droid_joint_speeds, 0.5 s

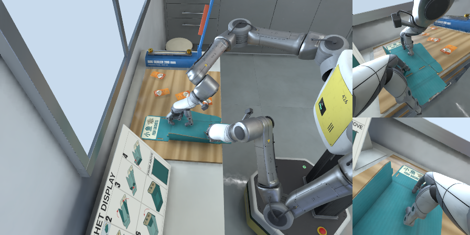R joints 76 45 -74 91 -127 60 -102, 691 -56 19, 3 21 -98, 100 -4 2, 27, tips 15 21 122, 17 81 123, 7 47 80, -11 43 72. L joints 30 14 -31 133 28 -105 56, 513 11 44, -16 -36 -92, -97 22 8, 72, tips 9 10 133, 17 -110 135, 7 -47 81, -11 -43 71. Torso joints 585. Base. Camera 623 670 932, 7 -64 -76, -100 -8 -3

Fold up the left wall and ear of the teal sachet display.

[0.01, 0.01, 0.00, 0.00, 0.01, -0.01, -0.03, 0.70, 0.000, 0.000, 0.000, 0.000, 0.000, 0.000, 0.000, 0.000, 0.000, 0.000, 0.000, 0.000, 0.13, -0.02, -0.08, -0.18, -0.01, 0.09, 0.06, 0.29, 0.000, 0.000, 0.000, -0.001, 0.001, 0.000, 0.000, 0.000, 0.000, 0.000, 0.000, 0.000, 0.000, 0.000, 0.000, 0.000]
